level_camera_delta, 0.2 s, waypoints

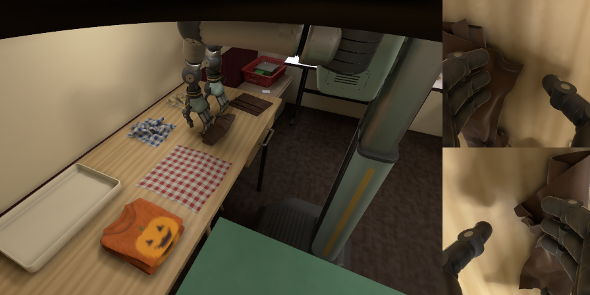R -28 612 1021, 2 100 0, 89 -2 -45, 50, tips 0 -34 145, 23 33 147, 0 33 147, -23 34 147. L -96 617 887, 6 100 -2, -89 6 46, 53, tips 0 36 145, 23 -35 147, 0 -35 147, -23 -35 147. Base. Camera 1446, 0 64 77, 100 -1 0

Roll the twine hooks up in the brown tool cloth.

R500511500500500500500t500499500i500499500m500499500r500500500 L500509500500500500498t500499500i500502500m500502500r500502500 B500500500
